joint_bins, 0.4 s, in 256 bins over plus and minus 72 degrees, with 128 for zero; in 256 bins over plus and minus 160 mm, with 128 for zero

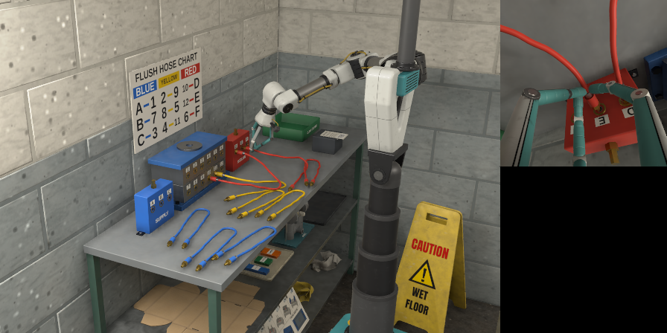R joints 78 45 -104 99 53 -64 29, 680 -250 90, 37 -9 -92, 74 63 24, 4, tips 0 -1 196, 10 10 198, -6 -7 195. Torso joints 498. Base. Camera -649 1847 1027, 50 -78 -38, -84 -54 1

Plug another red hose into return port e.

128 126 128 124 129 129 126 88 128 128 128 128 128 128 128 128 128 128 128 128 128
